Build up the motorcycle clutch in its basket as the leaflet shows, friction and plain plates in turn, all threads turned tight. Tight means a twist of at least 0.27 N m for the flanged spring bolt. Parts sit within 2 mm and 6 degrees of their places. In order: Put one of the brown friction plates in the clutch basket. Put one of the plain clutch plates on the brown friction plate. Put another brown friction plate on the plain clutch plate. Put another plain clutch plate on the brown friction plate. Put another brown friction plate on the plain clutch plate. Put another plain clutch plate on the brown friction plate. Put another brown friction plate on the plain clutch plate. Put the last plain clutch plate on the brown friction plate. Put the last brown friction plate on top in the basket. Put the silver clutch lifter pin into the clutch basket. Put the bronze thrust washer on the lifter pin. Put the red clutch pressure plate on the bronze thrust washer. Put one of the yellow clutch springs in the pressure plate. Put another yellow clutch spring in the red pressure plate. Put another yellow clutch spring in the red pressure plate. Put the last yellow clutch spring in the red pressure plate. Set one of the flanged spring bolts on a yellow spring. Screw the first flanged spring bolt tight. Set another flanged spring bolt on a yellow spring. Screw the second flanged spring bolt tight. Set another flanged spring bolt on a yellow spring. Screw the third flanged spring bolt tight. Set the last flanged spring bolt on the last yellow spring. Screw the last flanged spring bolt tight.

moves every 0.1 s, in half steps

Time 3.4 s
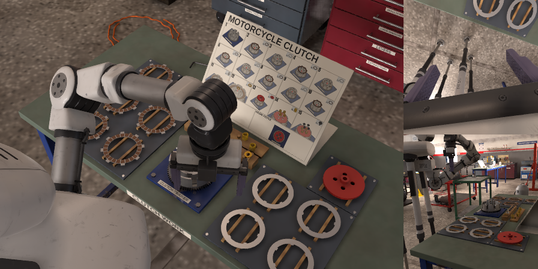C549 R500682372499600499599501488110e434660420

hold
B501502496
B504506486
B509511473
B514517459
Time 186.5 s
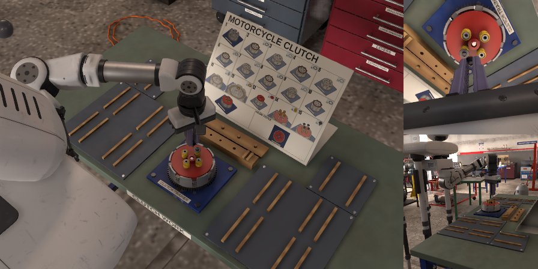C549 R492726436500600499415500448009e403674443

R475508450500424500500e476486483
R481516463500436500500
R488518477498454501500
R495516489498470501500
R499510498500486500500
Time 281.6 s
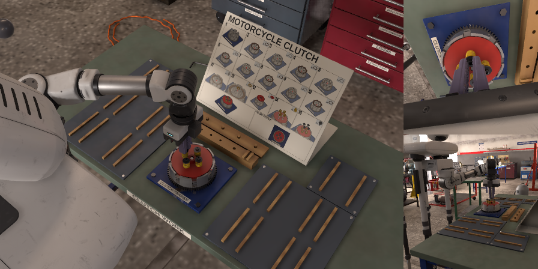C549 R487734438501600500565500576009e398690446

R500500500499614503500
R500502500501614502500e500496500
R500500500500614500500e499496498
R500500500500614500500e500502500
R500500500500614500500e500500500
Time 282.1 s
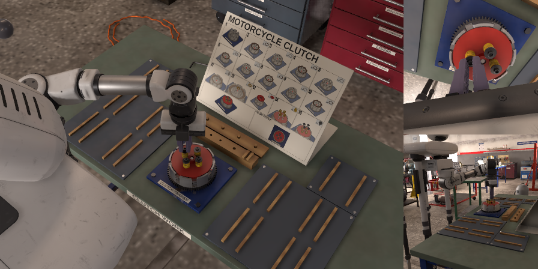C549 R487734438500600499598500482009e398690446

R500502500500614500500e500500500
R500502500500614500500e499494498
R500502500500614500500
R500502500500614500500
R502502499500608500510
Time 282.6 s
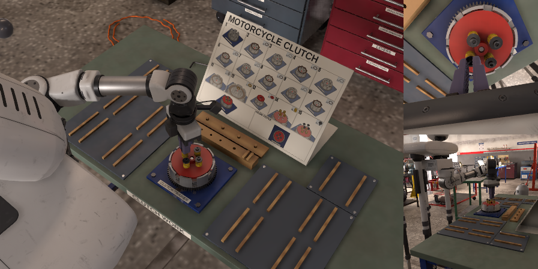C549 R487734438500600499535499406009e399693447

R502502499500568500505
R502502499500526500500
hold
hold
hold
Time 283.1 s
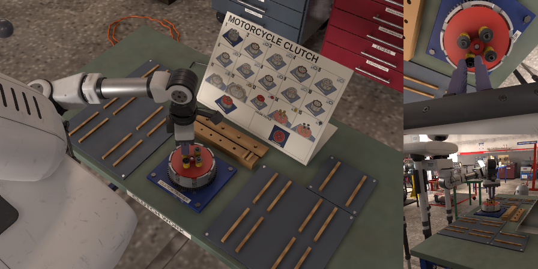C549 R487734438500600499505499400014e400696448

R500498500500492500500
R500498500500454500500e492474493
R498500501500412500500
R498500501500390500500
R500500500500386500500
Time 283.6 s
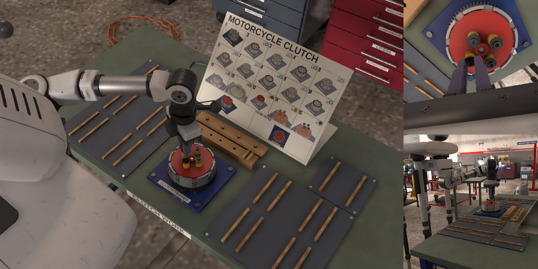C549 R487734438500600499555499416014e398690446

R500500500500386500500
R500498500500386500500e494450483
R500498500500386500500
R500500500500386500500
R500500500499386498500e495482491
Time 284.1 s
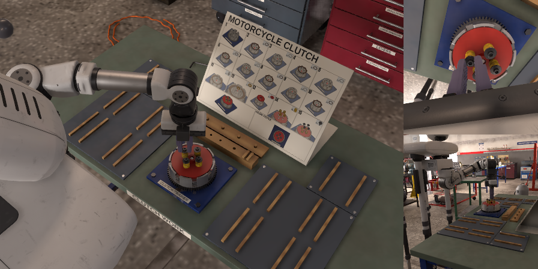C549 R487734438500600499600500505014e397677442

R500500500499384498500e496488493
R500500500500384500500e498502501
R500500500500386500500e500500500
R500500500500386500500e499508503
R500500500500386500500e500500500
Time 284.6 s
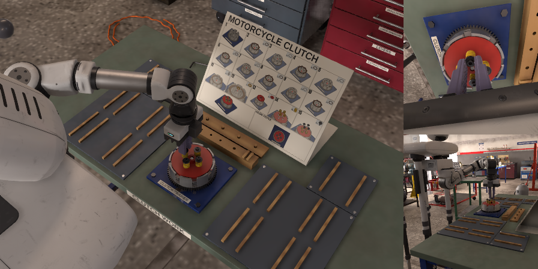C549 R487734438500600499546501589014e397677442

R500500500500386500500e496504502
R500500500500386500500e499496498
R500500500500386500500e497500499
R500500500500386500500e496494497
R500500500502386499500e498500501
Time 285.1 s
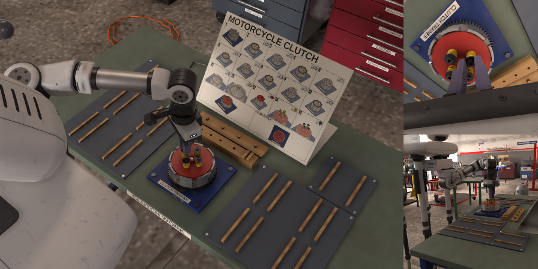C549 R487734438500600499447501585014e397676441

R500500500500384500500e497508504
R500500500500384500500e501504502
R500500500500386500500e500502500
R500500500500386500500e499496498
R500500500500386500500e500500500
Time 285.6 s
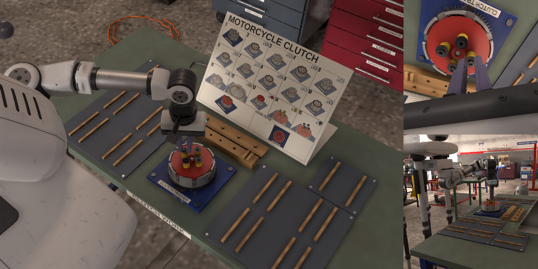C549 R487734438500600499400500496014e397677441

R500500500500386500500e499496498
R502500499500386500500e500486496
R500500500500386500500e499492498
R500500500500392500500
R500500500500432500500e496486493
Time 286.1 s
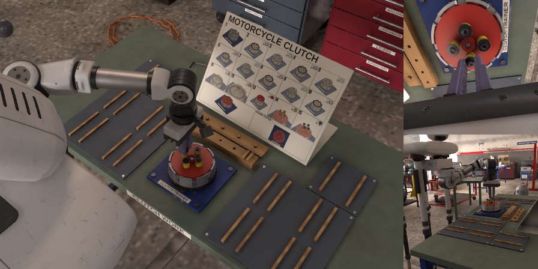C549 R487734438500600499451499413014e397674441

R500498500500474500500
hold
hold
R500500500500500500486
hold
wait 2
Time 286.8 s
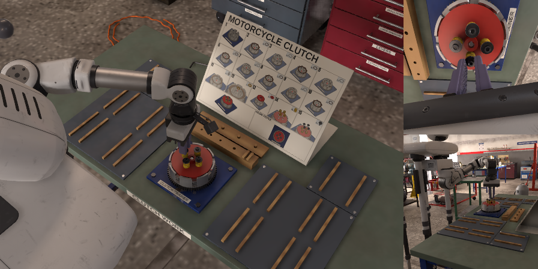C549 R487734438500600499462499408012e397673440

hold
hold
R500500500500508500500
R500500500500546500500
R500502500500588500500
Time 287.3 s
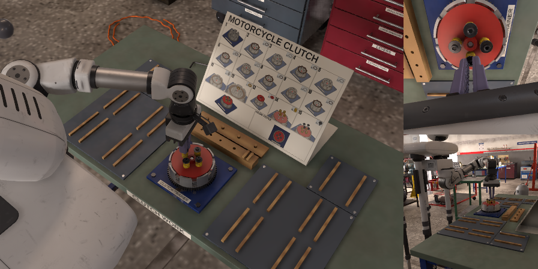C549 R487734438500600499450499413008e397675441

R500502500500610500500e502552521
R499502498500614500500
R499502498500614500500
R501502497500614500500e506550517
R501502497500614500500
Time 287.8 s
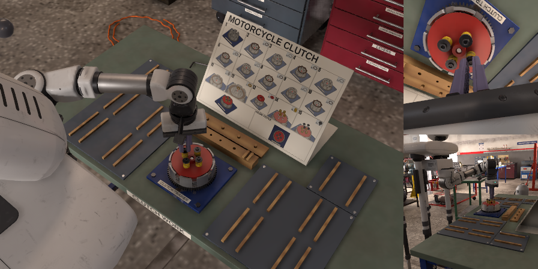C549 R487734438500600500400500498008e398687445

R499502498500616500500e502516504
R499502498500616500500
R499502498498614501500e499494498
R499502498498614501500
R499502498500614500500e499496498
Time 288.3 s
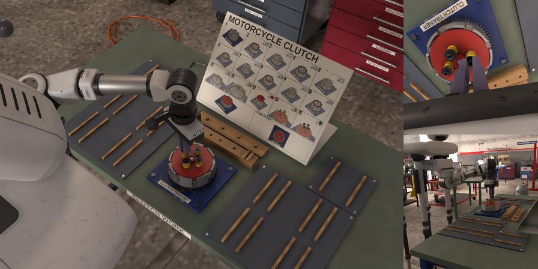C549 R487734438500600499448501585008e398690446

R499502498500616500500e499498498
R499502498500616500500e504502500
R499502498501614502500e504498500
R499502498501614502500
R499502498500614500500e499498498
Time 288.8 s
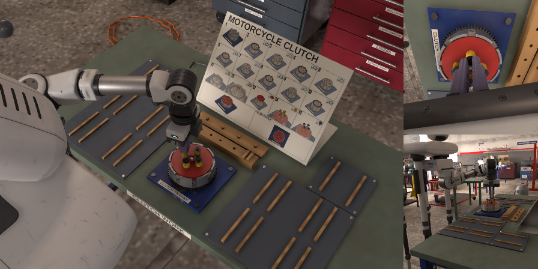C549 R487734438500600500547500588008e399690446

R499502498498616501500e500500500
R499502498499616503500e501486497
R499502498501614502500e503500501
R499502498500614500500e502500499
R499502498498614501500e500502500
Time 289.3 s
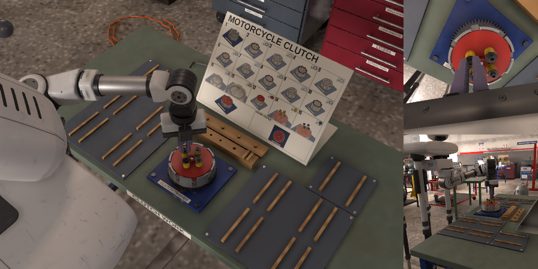C549 R487734438500600500600500504008e398690446

R499502498498614501500e504508503
R499502498501616502500e500498500
R499502498500616500500
R501502497500614500500
R501502497500614500500
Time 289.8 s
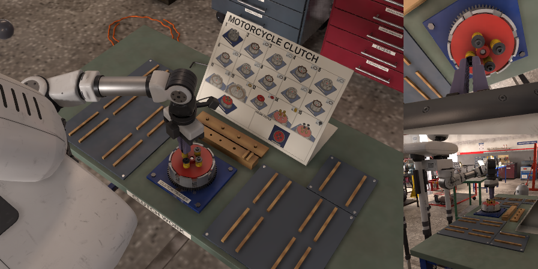C549 R487734438500600499553499416008e399693447

R501502497500608500510
R501502497500568500506
R499502498498526501500
hold
hold
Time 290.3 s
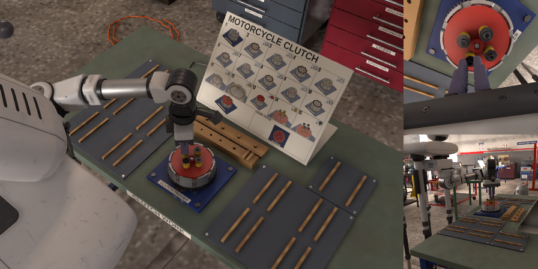C549 R487734438500600499504499400014e400698448

hold
R502500499500492500500
R503500501500454500500
R501500502500412500500e491462491
R498498501500390500500
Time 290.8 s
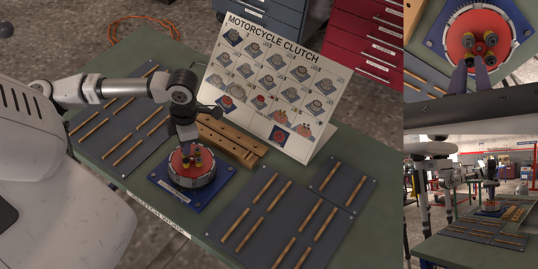C549 R487734438500600499536499407014e400695448

R498498501500386500500
R500500500500386500500
R500500500500386500500
R500500500500386500500e491450482
R500500500500384500500
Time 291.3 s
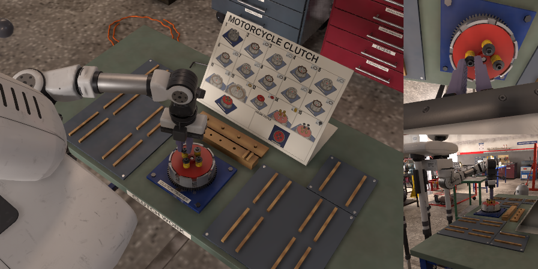C549 R487734438500600499599500484014e398683444

R500498500500384500500
R500498500499386498500e496486493
R498500501499386498500
R500502500500386500500e498502501
R500500500500386500500e502496499
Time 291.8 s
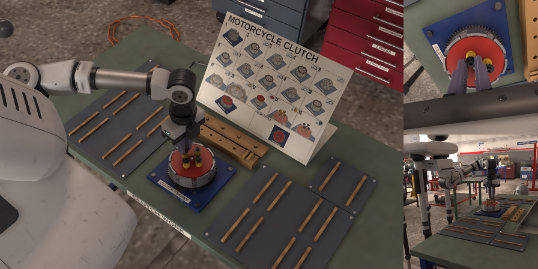C549 R487734438500600499563501578014e397676441

R502500499500386500500e497508504
R500500500500386500500e498492496
R500500500500386500500e501504502
R500500500500386500500e499496498
R500500500500386500500e498504501
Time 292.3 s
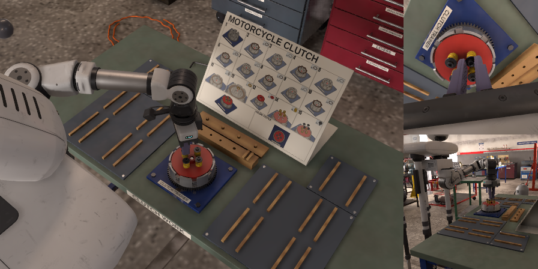C549 R487734438500600499465501594014e397676442

R500500500500384500500e498492496
R500500500502384499500e498502501
R500500500500386500500e498502501
R500500500500386500500e499508503
R500500500500386500500e500498500
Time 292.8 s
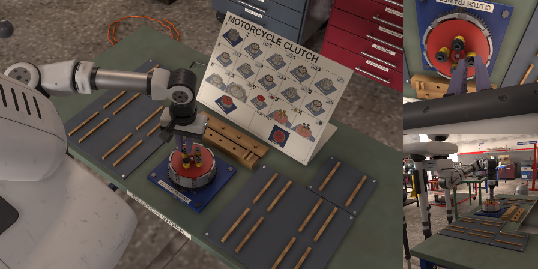C549 R487734438500600499401500517014e397677442

R500500500500386500500e498502501
R500500500500386500500e499496498
R500500500500386500500e500502500
R500500500500386500500
R500500500500392500500e500468487
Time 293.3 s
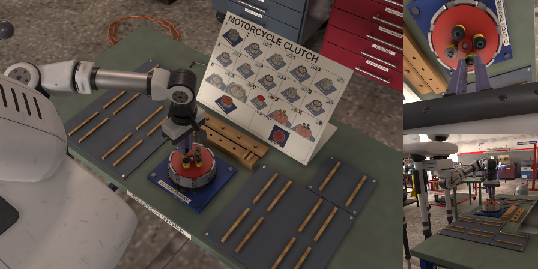C549 R487734438500600499435499424014e397675441

R500498500500430500500
R500500500
hold
hold
R500500500500500500486
hold
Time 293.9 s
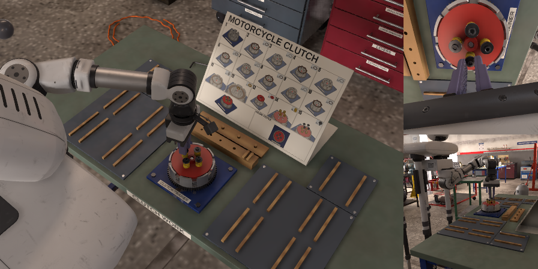C549 R487734438500600499462499408014e397672439

hold
hold
hold
hold
R500500500500508500500
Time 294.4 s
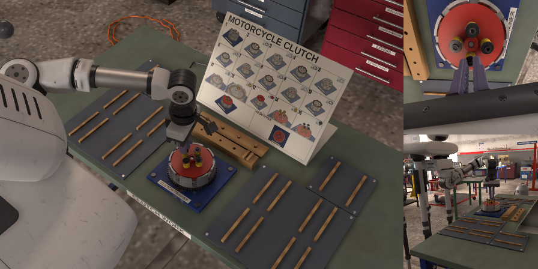C549 R487734438500600499461499408009e397672439

R500500500500546500500
R500500500500588500500
R500500500500610500500e502550521
R499500498500614500500
R499500498500614500500
